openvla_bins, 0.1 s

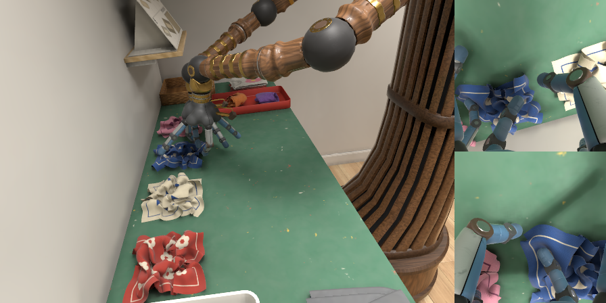R -103 -58 1288, 10 84 53, -72 43 -55, 41, tips 0 -30 179, 146 0 158, 0 30 179, -145 0 158. L -91 -14 1080, -3 85 52, 45 48 -76, 38, tips 0 28 179, 146 0 157, 0 -29 179, -146 0 158. Base. Camera 644, -10 -84 -52

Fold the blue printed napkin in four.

126 129 128 128 128 128 39 128 128 128 128 128 128 128 128 128 128 128 128 128 128 128 128 128 128 49 128 128 128 128 128 128 128 128 128 128 128 128 128 128 128
